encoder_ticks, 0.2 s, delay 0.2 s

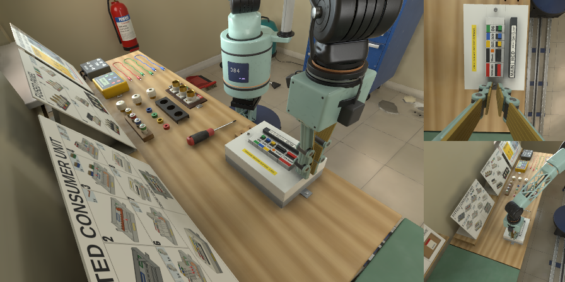R joints -29 51 70 0 59 -27, 866 470 94, 0 0 -100, -83 55 0, 13. Torso joints 41. Base. Camera 1275 465 534, -63 -39 -67, -44 89 -10
1714,2632,2846,2046,2715,1740,13,41,0,0,2048

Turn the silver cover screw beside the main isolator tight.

1711,2627,2858,2045,2707,1314,13,41,0,0,2048
